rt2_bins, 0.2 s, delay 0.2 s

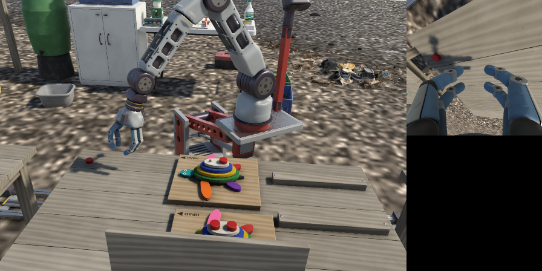R 356 -597 96, 4 -35 -93, 75 62 -20, 37, tips 19 -27 147, 18 27 147, -18 27 146, -18 -27 147. Camera 1434 -826 752, -77 40 -49, 45 89 2

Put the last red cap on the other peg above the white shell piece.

0 104 101 117 127 130 128 179 128 128 128 128 128 128 128 128 128 128 128 128
